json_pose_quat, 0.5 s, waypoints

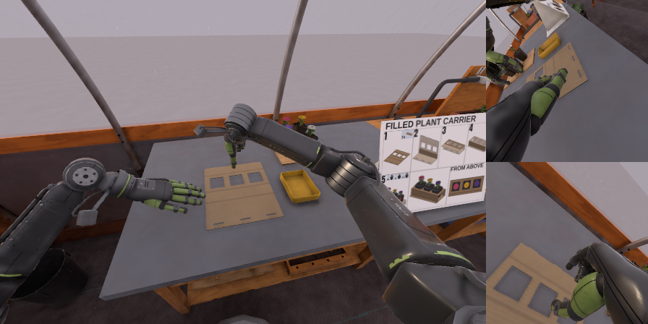R 586 -80 900, -1 0 -100, 100 -1 -1, 37, tips 15 11 124, 15 82 125, 6 44 75, -10 40 66, -21 39 59. L 436 133 847, 4 -10 -99, -7 99 -10, 28, tips 55 -104 74, 26 -140 101, 5 -153 102, -17 -145 97, -39 -120 89. Base. Camera 106 -17 1284, 75 -16 -64, -21 -98 0
{"right": {"position": [0.586, -0.080, 0.900], "rotation": [0.001, -0.711, -0.703, 0.004], "gripper": 0.037, "thumb": [0.015, 0.011, 0.124], "index": [0.015, 0.082, 0.125], "middle": [0.006, 0.044, 0.075], "ring": [-0.010, 0.040, 0.066], "little": [-0.021, 0.039, 0.059]}, "left": {"position": [0.436, 0.133, 0.847], "rotation": [0.017, -0.038, 0.998, -0.051], "gripper": 0.028, "thumb": [0.055, -0.104, 0.074], "index": [0.026, -0.140, 0.101], "middle": [0.005, -0.153, 0.102], "ring": [-0.017, -0.145, 0.097], "little": [-0.039, -0.120, 0.089]}, "base": [0.000, 0.000, 0.000]}

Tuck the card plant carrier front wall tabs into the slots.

{"right": {"position": [0.633, -0.012, 0.855], "rotation": [0.001, -0.708, -0.707, -0.002], "index": [0.015, 0.083, 0.125], "ring": [-0.011, 0.040, 0.067], "little": [-0.021, 0.039, 0.060]}, "left": {"position": [0.430, 0.122, 0.811], "rotation": [0.016, -0.011, 0.998, -0.054], "index": [0.027, -0.144, 0.096], "middle": [0.005, -0.154, 0.102], "little": [-0.040, -0.122, 0.087]}}
